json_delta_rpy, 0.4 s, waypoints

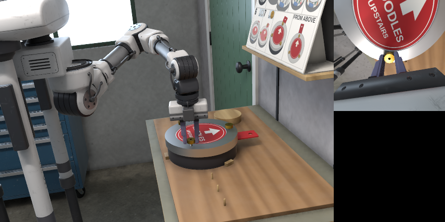R 568 -79 108, 0 0 -100, 99 -17 0, 25. Base. Camera 426 -1020 564, 8 93 -35, 99 -12 -10

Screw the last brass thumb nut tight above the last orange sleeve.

{"arm": {"position": {"x": -0.1, "y": -0.2, "z": -4.7}, "rotation": {"roll": 0.0, "pitch": 0.1, "yaw": -24.7}, "grip": 0.01}, "base": {"forward": 0.1, "left": 0.1, "turn_left": 0.0}}
